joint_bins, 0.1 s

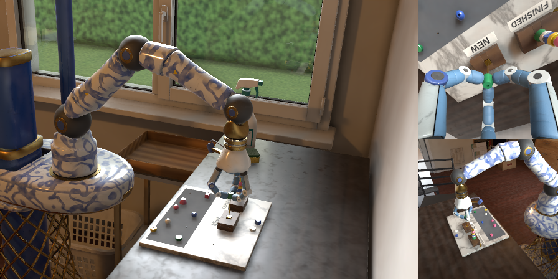R joints 6 38 -2 75 1 67 -41, 603 -73 95, 0 0 -100, 84 54 0, 15, tips 0 -16 132, 13 8 132, -13 7 132. Torso joints 535. Base. Camera 912 -1183 731, -30 88 -38, 94 35 6

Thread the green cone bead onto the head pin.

128 129 128 130 128 125 128 1 128 128 128 128 128 128 128 128 128 128 128 128 128
